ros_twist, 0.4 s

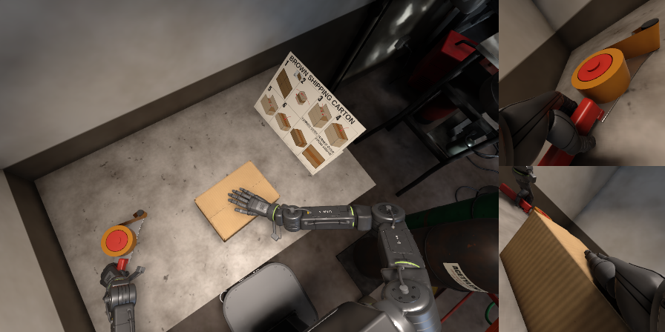R 484 -80 817, 35 23 -91, 75 51 42, 24, tips 44 88 62, 22 120 81, 4 129 85, -15 122 82, -34 104 70. L 519 414 772, 4 -6 -100, -86 -52 -1, 22, tips 13 -19 105, 18 -54 106, 3 -52 105, -10 -49 103, -23 -53 92. Base. Camera 353 81 1821, 25 -24 -94, -51 -86 8

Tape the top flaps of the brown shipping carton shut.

right_twist: {linear: {x: 0.000, y: 0.000, z: 0.000}, angular: {x: 0.00, y: 0.00, z: 0.00}}
right_gripper: {position: 0.009}
right_thumb: {thumb_x: 0.006, thumb_y: -0.002, thumb_z: 0.000}
right_index: {index_x: 0.000, index_y: 0.000, index_z: 0.000}
right_middle: {middle_x: -0.001, middle_y: -0.003, middle_z: 0.002}
right_ring: {ring_x: 0.000, ring_y: 0.000, ring_z: 0.000}
right_little: {little_x: 0.000, little_y: 0.000, little_z: 0.000}
left_twist: {linear: {x: 0.000, y: 0.000, z: 0.000}, angular: {x: 0.00, y: 0.00, z: 0.00}}
left_gripper: {position: 0.018}
left_thumb: {thumb_x: 0.000, thumb_y: 0.000, thumb_z: 0.000}
left_index: {index_x: 0.000, index_y: 0.000, index_z: 0.000}
left_middle: {middle_x: 0.000, middle_y: 0.011, middle_z: 0.002}
left_ring: {ring_x: 0.000, ring_y: 0.011, ring_z: -0.002}
left_little: {little_x: -0.001, little_y: 0.015, little_z: 0.000}
cmd_vel: {linear: {x: 0.000, y: 0.000}, angular: {z: 0.000}}
